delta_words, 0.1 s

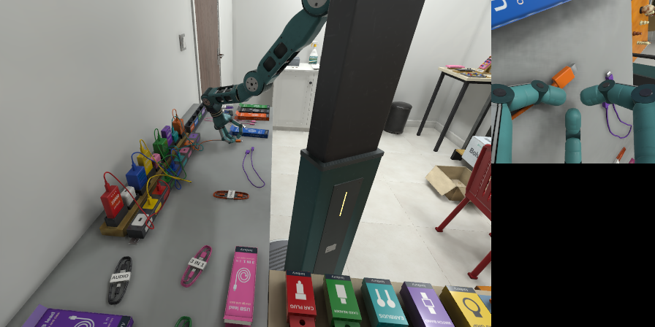R -38 562 1118, 60 76 -25, 33 -52 -79, 19, tips 0 -18 137, 16 9 136, -15 9 137. Base. Camera 580, 1 53 85, 100 -1 0

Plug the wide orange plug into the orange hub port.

R left 4 near 14 open 1t500501500i500500500m501500500 B500500500
